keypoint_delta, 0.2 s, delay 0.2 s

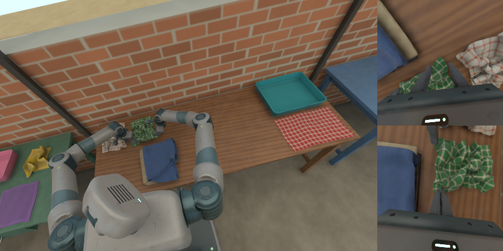R -376 1149 714, -35 94 2, -16 -8 98, 3. L -565 1145 651, 1 99 14, -99 0 12, 57. Base. Camera 1198, -9 83 56, 99 11 0

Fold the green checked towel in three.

R500500499501501496500500505 L502514511503501497501500486 B500500500
